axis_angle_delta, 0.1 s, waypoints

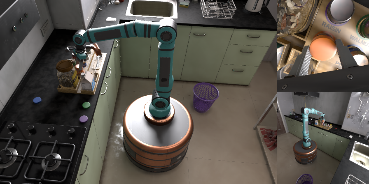R 12 601 917, -15 18 -97, 75 66 0, 49. Base. Camera -1121 21 1953, 68 9 -73, 15 -99 2

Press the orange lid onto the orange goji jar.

position: -0.1 0.2 -1.6; rotation: -0.76 -0.65 0.01 13.1; gripper: 3.7
base: 0.0 0.0 -0.1
